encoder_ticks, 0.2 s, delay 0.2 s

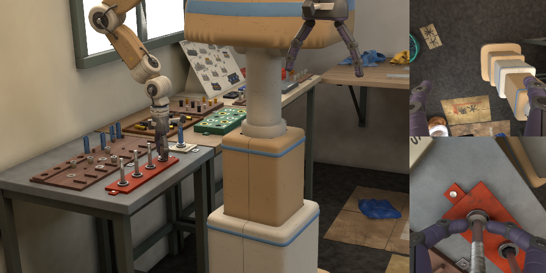R joints 9 60 -113 99 14 -38 41, -19 -382 10, 0 0 -100, 63 78 0, 21, tips 0 -20 130, 0 18 131. L joints 117 48 -102 133 -84 19 -96, 294 285 415, 0 0 -100, 0 -100 0, 126, tips 0 75 146, 0 -74 147. Torso joints 732. Base. Camera 1383 713 641, -79 -53 -30, -54 84 -3
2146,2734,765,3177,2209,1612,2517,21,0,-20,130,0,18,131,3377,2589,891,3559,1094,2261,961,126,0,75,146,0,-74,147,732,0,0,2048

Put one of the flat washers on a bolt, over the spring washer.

2146,2735,766,3178,2209,1612,2517,32,0,-25,130,0,23,131,3377,2589,891,3559,1094,2261,961,126,0,75,146,0,-74,147,732,0,0,2048
